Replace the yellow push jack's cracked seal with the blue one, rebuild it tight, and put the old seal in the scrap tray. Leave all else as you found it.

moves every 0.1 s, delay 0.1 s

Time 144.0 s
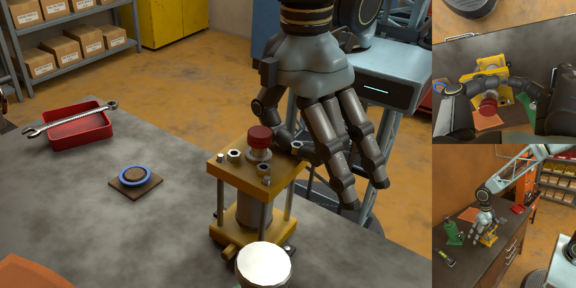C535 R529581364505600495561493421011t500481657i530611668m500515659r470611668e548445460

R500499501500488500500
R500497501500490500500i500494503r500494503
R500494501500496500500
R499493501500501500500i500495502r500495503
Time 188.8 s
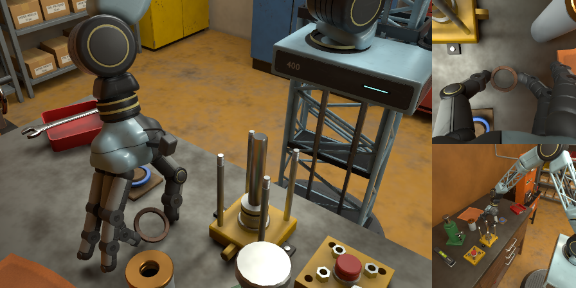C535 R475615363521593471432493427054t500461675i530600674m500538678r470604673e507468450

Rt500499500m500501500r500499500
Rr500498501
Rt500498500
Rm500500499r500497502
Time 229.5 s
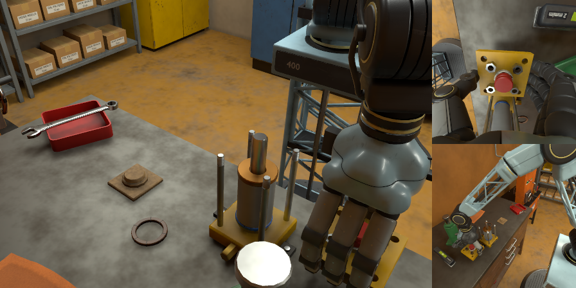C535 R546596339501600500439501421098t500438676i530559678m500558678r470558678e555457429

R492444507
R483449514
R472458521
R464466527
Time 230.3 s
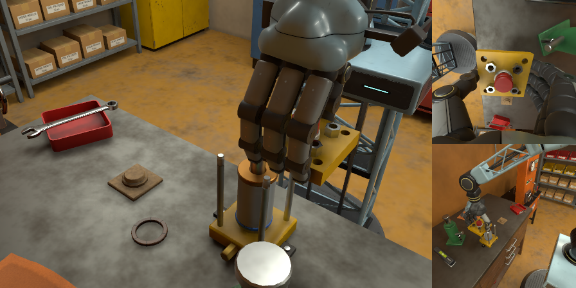C535 R525565355502600500439501421098t500438676i530559678m500558678r470558678e557445453

R461491531
R467494526
R476499518
R485502511
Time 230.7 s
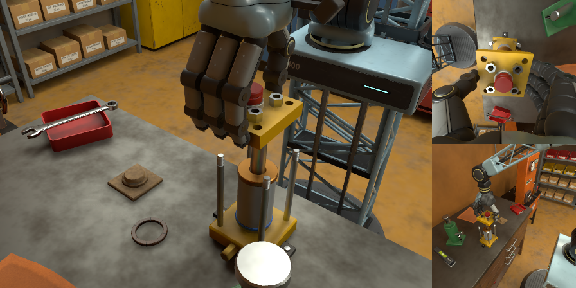C535 R510562367502600500439501421098t500438676i530559678m500558678r470558678e556443460

R492502506
R496501503
R499499502
hold
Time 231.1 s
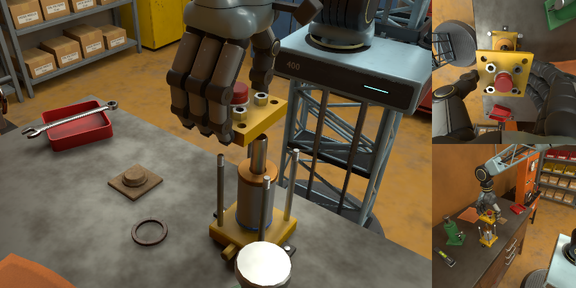C535 R507564369502600500439501421098t500438676i530559678m500558678r470558678e555443461

R500497500500500501500
hold
hold
hold
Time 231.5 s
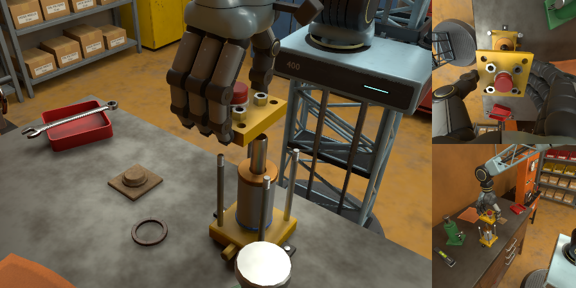C535 R507564369501600500439501421098t500438676i530559678m500558678r470558678e555443461

R507499495
R514500490
R519500486
R518501486500501499500
R513503490
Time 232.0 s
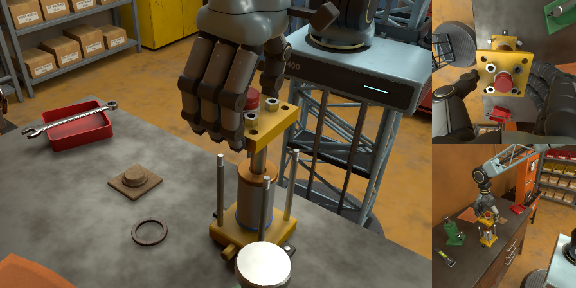C535 R511564366501600500439501421098t500438676i530559678m500558678r470558678e556444459

R508505494
R503506498
R501506500
R500508500
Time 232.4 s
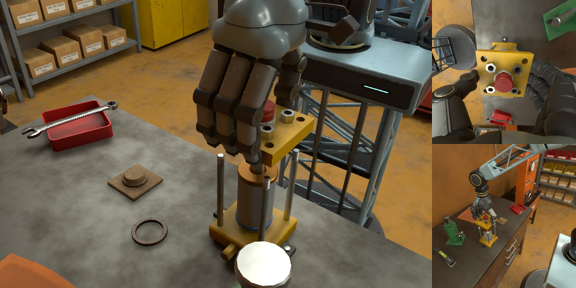C535 R515567362502600500438501422098t500438676i530559678m500558678r470558678e555444457

R500509501
R500510501
R500509500
R500508500
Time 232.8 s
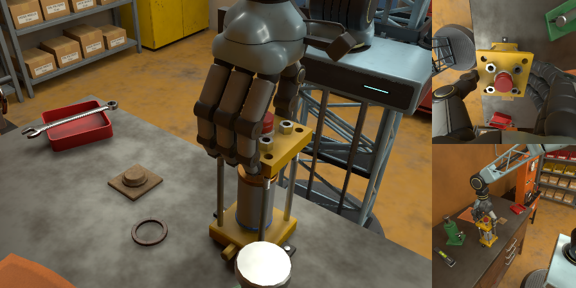C535 R515571363502600500438501422098t500438676i530559678m500558678r470558678e554445455

R500506500
R500504501
R500503500
hold
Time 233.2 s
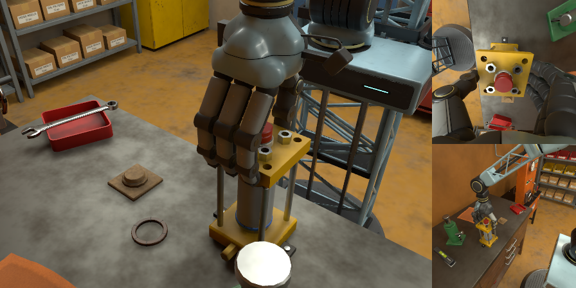C535 R515575362502600500438501422098t500438676i530559678m500558678r470558678e553446453

R500499500
hold
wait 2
R500501501
R500504501
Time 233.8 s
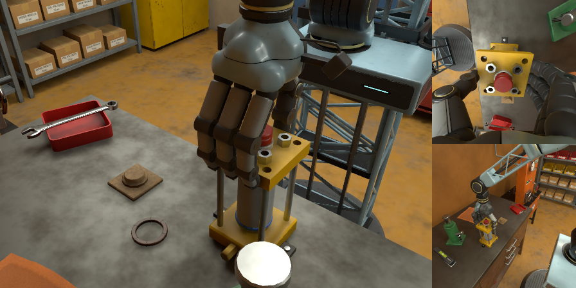C535 R515576362502600500438501422098t500438676i530559678m500558678r470558678e553446453

R500507500
R500507500
R500508500
R500507501
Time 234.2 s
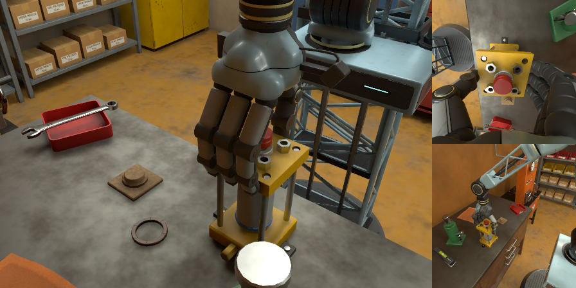C535 R515579362502600500438501422098t500438676i530559678m500558678r470558678e552447452

R500506501
R500504500
hold
hold
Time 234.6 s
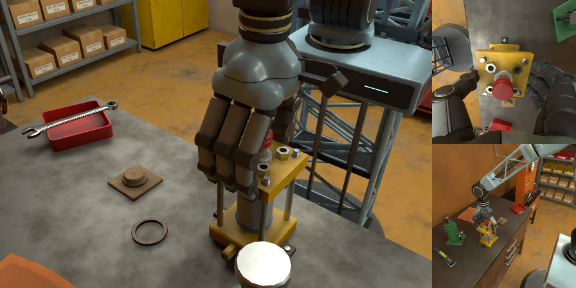C535 R515582363502600500438501422097t500438676i530559678m500558678r470558678e552447450

R500503500t500521500i500489500m500488500r500489500
Rt500501500i500500501m500500501r500500501
Rt500499500i500501500m500501500r500501500
hold
Rt500500501i500501500m500501500r500501500
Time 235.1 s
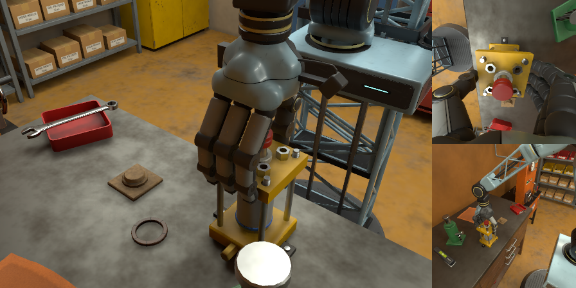C535 R515582362502600500438501422102t500435676i530560678m500560678r470560679e552447450

Rt500499500i500501500r500501500
Rt500496500i500505500m500505500r500505500
Rt500493500i500508500m500508500r500508500
Rt500493500r500508500
Rt500496500r500504500
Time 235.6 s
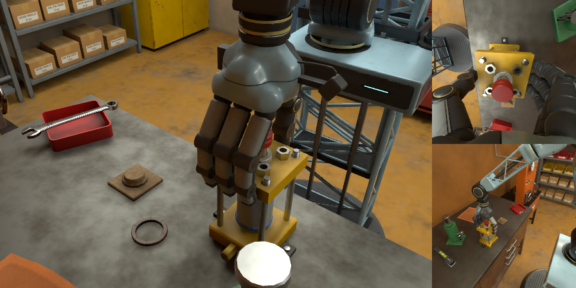C535 R515583362502600500438501422110t500432676i530565678m500565678r470564679e551447450

Rt500499500
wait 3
R500499500
hold
hold
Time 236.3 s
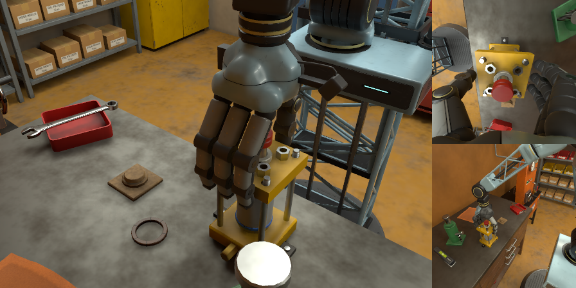C535 R515582362502600500438501422117t500429676i530569678m500568678r470568679e551447450

R500499501
hold
R500499500
R500499500
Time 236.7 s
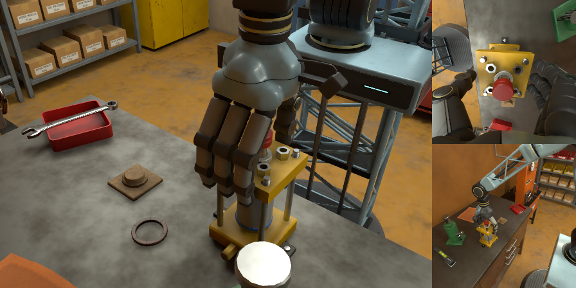C535 R515582363502600500438501422117t500429676i530569678m500568678r470568679e552447450

R500497500
R500492500
R500485500
R500477500
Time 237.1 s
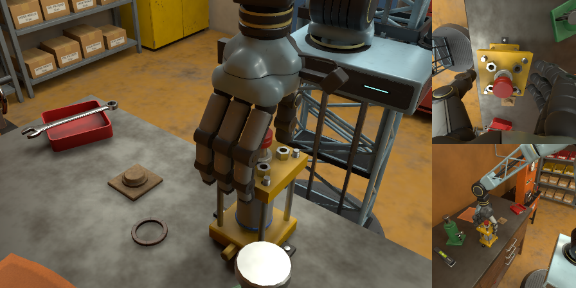C535 R515580363502600500438501422117t500429676i530569678m500568678r470568679e552447451

R500469501
R500469500
R500476500
R500486500
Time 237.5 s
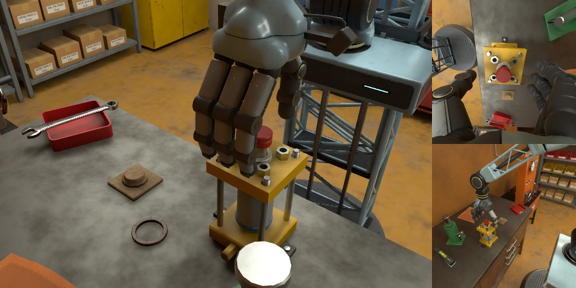C535 R515568363502600500438501422117t500429676i530569678m500568678r470568679e555445456

R500494500
hold
hold
Rr500501499
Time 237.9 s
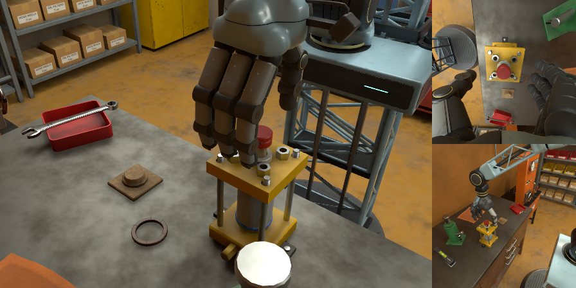C535 R515566363502600500438501422117t500429676i530569678m500568678r470568679e556444457

Rt500497501i500509499m500504501r500510499
Rt500489502i500522496m500511501r500522496
Rt500483501i500537490m500517500r500538490
Rt500484500i500544482m500517499r500543482
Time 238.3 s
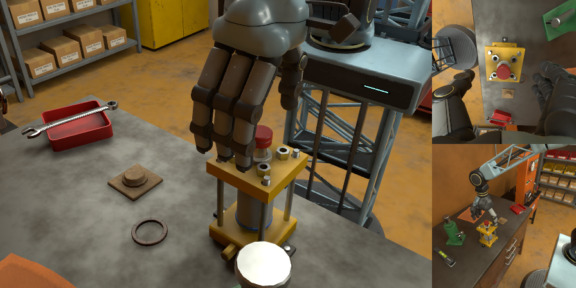C535 R515566363502600500438501422132t500422677i530584677m500577679r470584677e556444457

Rt500491500i500534482r500533482
Rt500494499
Rt500497499
Rr500503498
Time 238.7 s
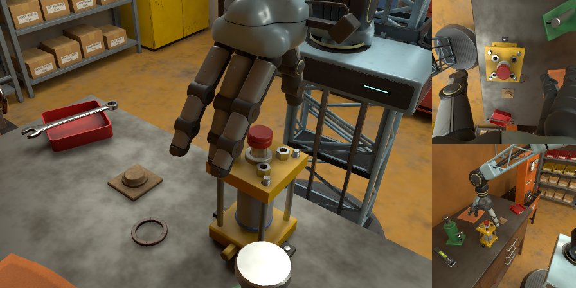C535 R515566363502600500438501422152t500409677i530623658m500591678r470623658e556444457

Rt500501499m500498500
Rt500505499m500494500
Rt500508500m500492500
Rt500509500m500491500
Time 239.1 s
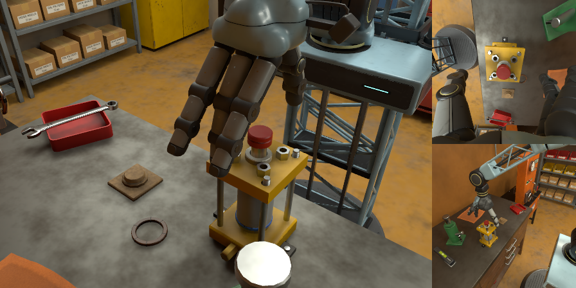C535 R515566363502600500438501422151t500412676i530624657m500586678r470625657e556444457

Rt500510500m500490500
Rt500509500m500490500
Rt500507499m500489499
Rt500506499m500489499
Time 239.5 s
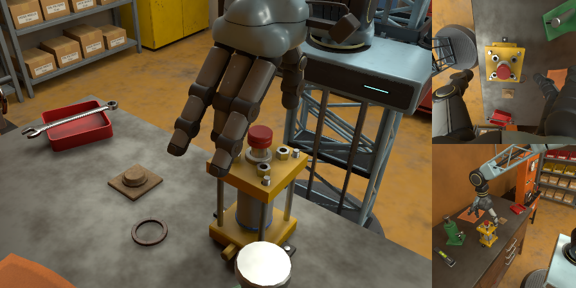C535 R515566363502600500438501422127t500423677i530624657m500573678r470625657e556444457

Rt500506500m500489500
Rt500507500m500490500
Rt500508500m500489501
Rt500509499m500489500
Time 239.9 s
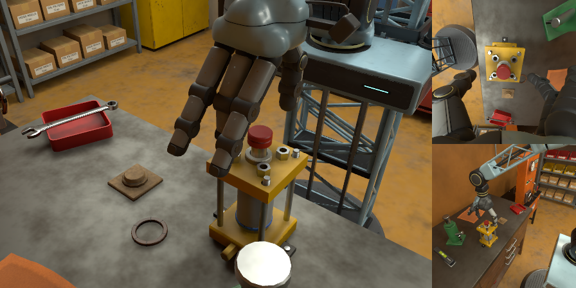C535 R515566363502600500438501422107t500430676i530624657m500560678r470625657e556444457

Rt500509500m500495500
Rt500509500m500495500
Rt500509500m500496500
Rt500509500
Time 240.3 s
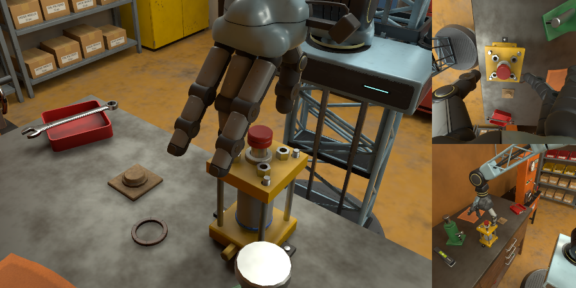C535 R515566363502600500438501422089t500439676i530624657m500552678r470625657e556444457

Rt500498500m500498500
Rt500506500i500497502m500485498r500498502
Rt500501500i500501500m500499500r500499500
Rt500504500
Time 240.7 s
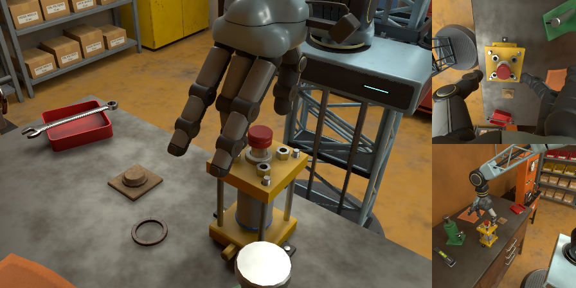C535 R515566363502600500438501422075t500444676i530622658m500543677r470624658e556444457

Rt500504500m500507501r500502498
Rr500503497
Rr500503497
Rr500505496
Rm500498500r500505496
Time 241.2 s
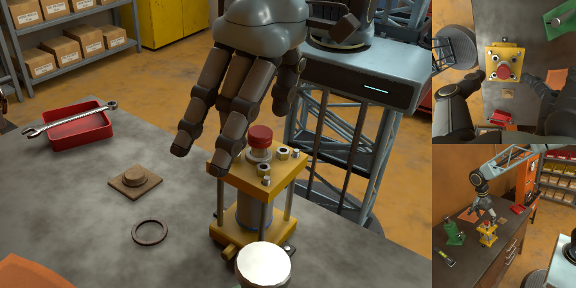C535 R515566363502600500438501422077t500448676i530625657m500548678r470620661e556444457

R500501499500505501500t500505497m500495495
R500503497499511501500t500508491m500491489
R501507494499519501500t500511487m500490485
R501511491499525502500t500511485m500490487
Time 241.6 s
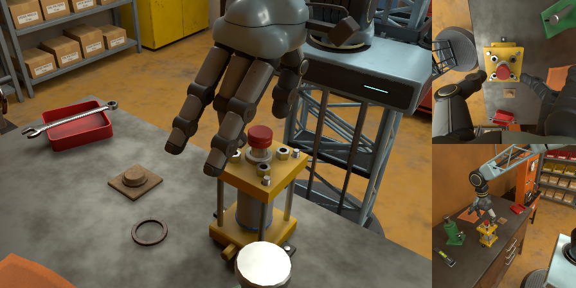C535 R515567362501600500432500426066t500453673i530625657m500542673r470624657e556444457

R501514488499530502500t500510489m500491492
R503515486498532503500m500490497
R502514488499530503500t500504497m500494499
R502511491499524502500t500503500m500495500
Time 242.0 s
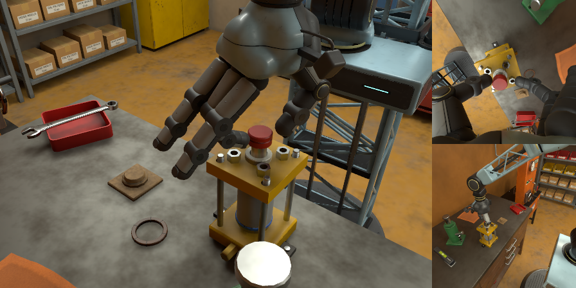C535 R516572357498600499409497459040t500466658i530625657m500530660r470625657e556446452

R500506494499517502500t500503501m500496500
R500503497500511501500t500505502e499502497
R500501499500507501500t500504500i500499501m500498499r500499501
Rt500508498i500495505m500491496r500497503
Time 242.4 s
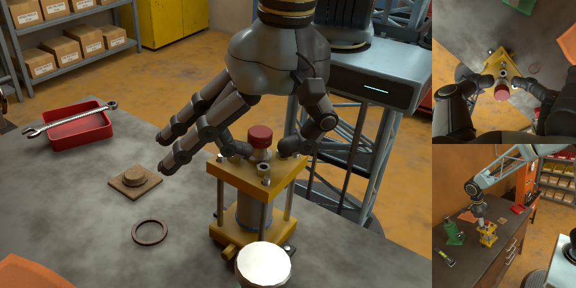C535 R516575355495600499401495485031t500470658i530625657m500524660r470625657e557447448

R500500500500501500500t500501500i500501500m500499500r500500499
Rt500501499i500500499m500497499r500500499
Rt500499501i500502498m500504502r500502498
Ri500502498
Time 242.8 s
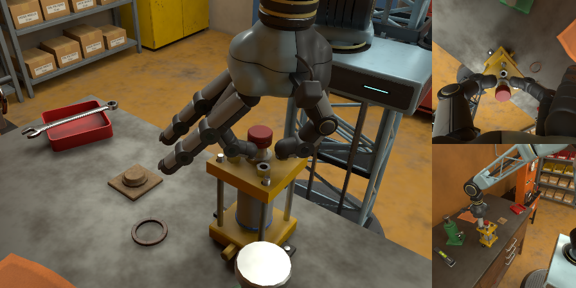C535 R516575355494600500401494488023t500474657i530623658m500520659r470623658e557447448

Rt500500501i500505496
hold
Ri500502498
R500500500
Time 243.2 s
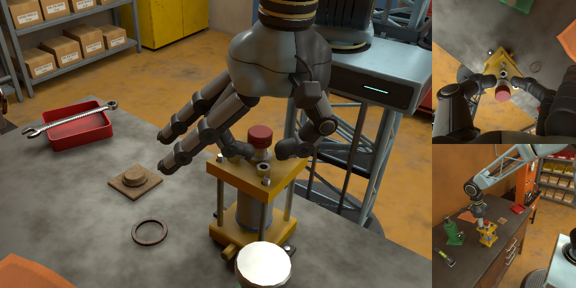C535 R516575355494600500401494488026t500474658i530624657m500523660r470625657e557447448

R500501500
R500506499
R500511498
R500513498
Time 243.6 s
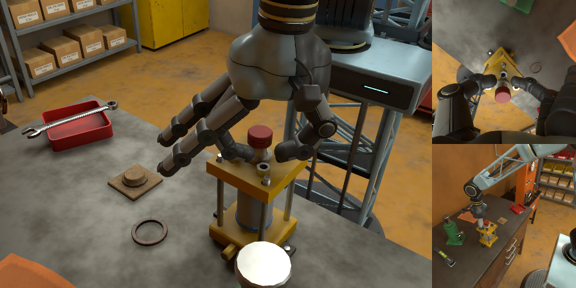C535 R516577354494600500401494488026t500474658i530625657m500523660r470625657e557448447

R500511499
R501508500
R500505500
R500502500
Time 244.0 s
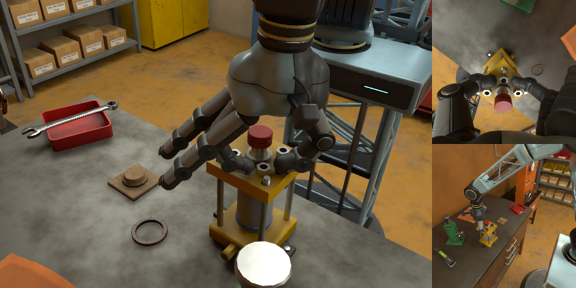C535 R517581354494600500401494488026t500474658i530625657m500523660r470625657e556449445

hold
Rt500502500m500498500
Rt500505500m500495500
Rt500505500
Rt500504500m500495500
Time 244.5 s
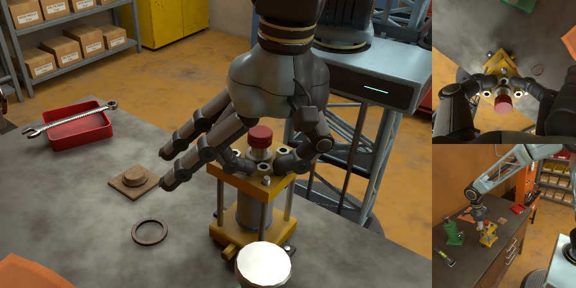C535 R516581354494600500401494488020t500477658i530625657m500520660r470625657e556449445

Rt500504500m500495500
hold
Rt500499499m500499499
Rt500501498i500496503m500495497r500496504
Rt500504497i500493506m500492495r500493506
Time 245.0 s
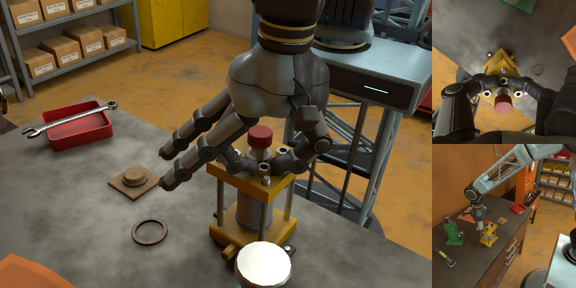C535 R516581354494600500401494488015t500479658i530624657m500517660r470625657e556449445

Rt500505497i500493506m500492496r500493506
Rt500506497i500492506m500492496r500492506
Rt500506498i500492506m500492497r500492506
Ri500492506r500492506
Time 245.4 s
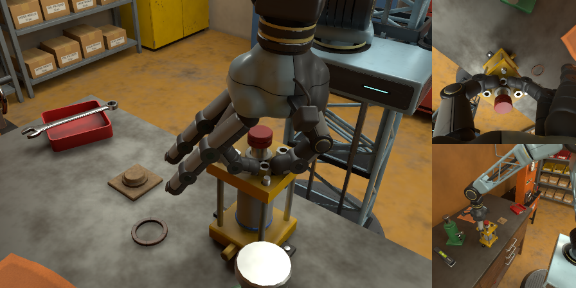C535 R516581354494600500401494488012t500480657i530615665m500515659r470616664e556449445

Ri500492505r500492505
Ri500492505m500491496r500492505
R500497500i500492505r500492505
R500494500i500492504r500492504
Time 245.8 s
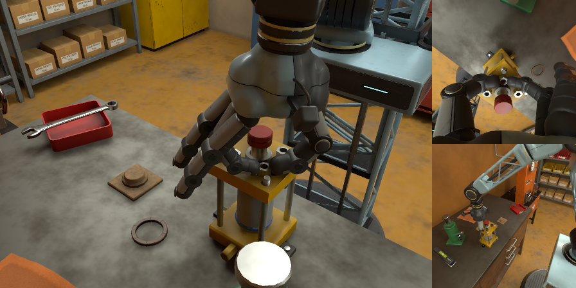C535 R516581354494600500401494488012t500480657i530606671m500515660r470606671e556449445

R500493500
R500493499
R501494496i500495502r500495502
R501495492
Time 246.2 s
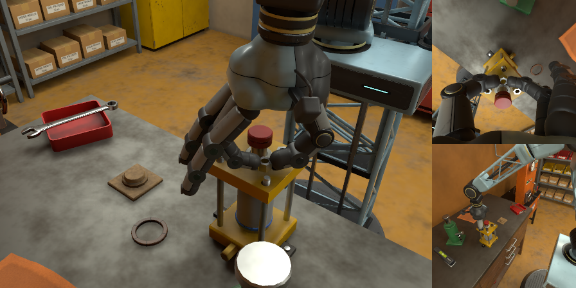C535 R516578353494600500401494488012t500480657i530598675m500515660r470599674e556448446

R502499489
R501502489
R501504493
R501504497
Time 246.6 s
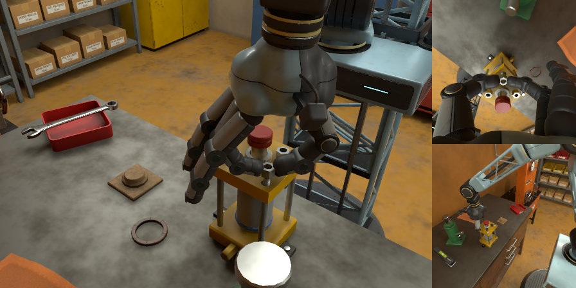C535 R517578349494600500401494488012t500480657i530595676m500515660r470595676e556450443

R500504499499500500500
R500504500
hold
hold
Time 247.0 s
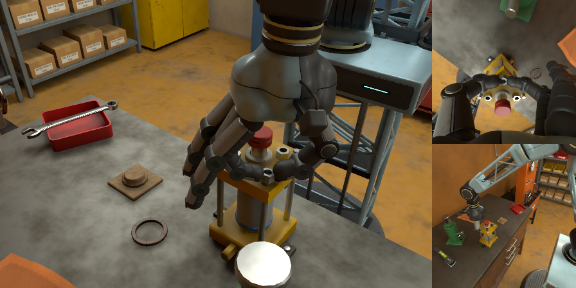C535 R517580349494600499401494488011t500481657i530595676m500515659r470595676e555450442

Rt500504499m500493497
Rt500501499m500497499
Rt500499500m500501500
hold
Rt500499500
Rt500498500m500500499
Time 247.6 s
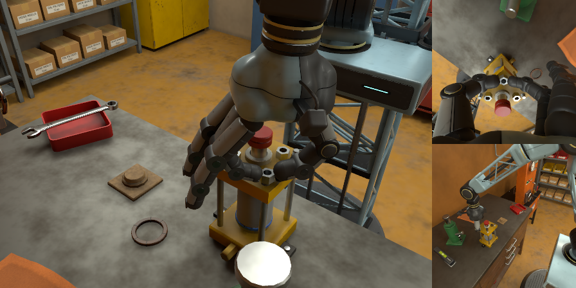C535 R517580349494600499401494488014t500480657i530595676m500517660r470595676e555450442

Rt500496500m500502500
Rt500494500i500510495m500507500r500510495
Ri500519489m500508500r500519489
Rt500498501i500520488m500505500r500520488
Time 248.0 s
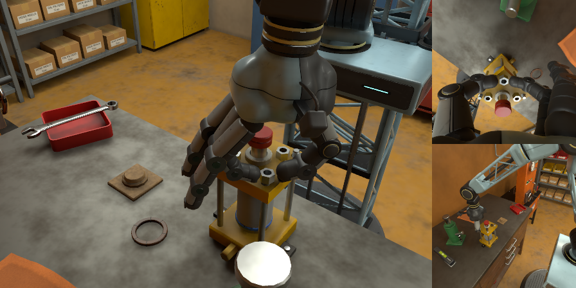C535 R517580349494600499401494488023t500475657i530600674m500521660r470600674e555450442

Ri500518488m500501500r500518488
Ri500513491r500511492
Ri500508494r500507494
Ri500504496r500504496
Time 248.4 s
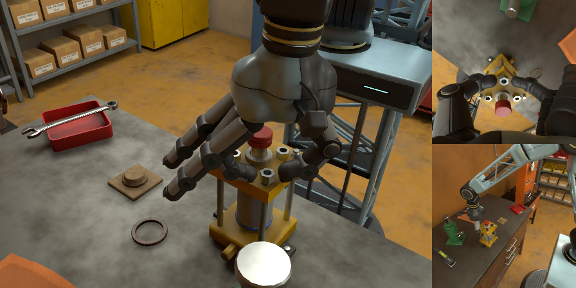C535 R517580349494600499401494488027t500474658i530622660m500524660r470621660e555450442

R500499500
R500493501500498500500i500501499
R499486501500495500500i500503497
R497480503500488500500i500503497
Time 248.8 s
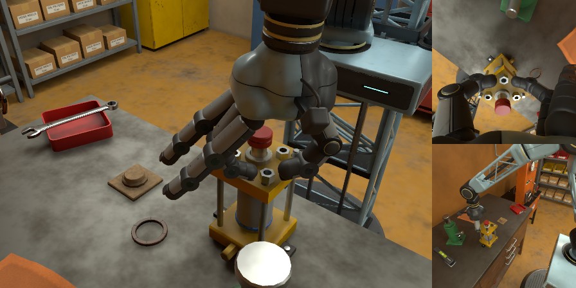C535 R517578349494600499401494486026t500474658i530621661m500524660r470624657e555450443

R495478504500480500500i500505496r500501500
R491479508500471500500
R489482511500464500500i500505496
R487488512500462500500
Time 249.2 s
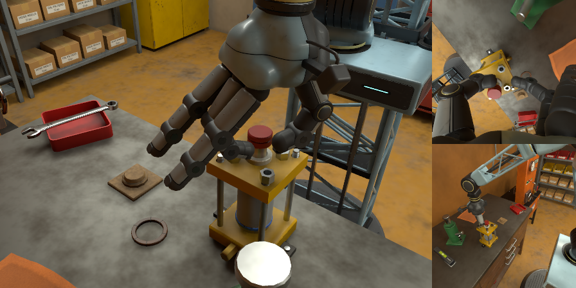C535 R515570351495600497411494455026t500474658i530623659m500524660r470625656e555448448

R486492512500462500500
R486497512500462500500
R486500513500462500500
R487505513500462500500
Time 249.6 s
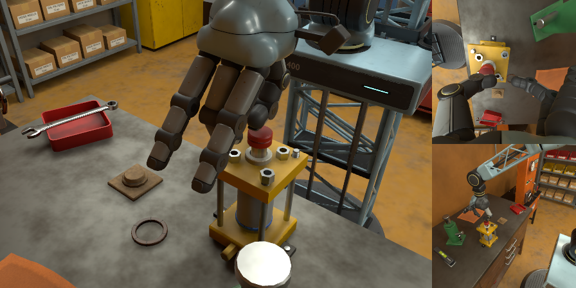C535 R509567356498600494447494415026t500474658i530625657m500524660r470625657e553446454

R487509512500462500500
R489513509500467500500
R492515506499473500500
R495514504499481500500
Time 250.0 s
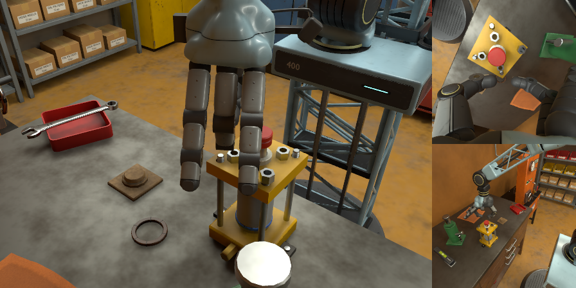C535 R505571360501600494494494400026t500474658i530625657m500524660r470625657e548446457

R498511503500488500500
R499506501500493500500
R499504500500496500500
hold
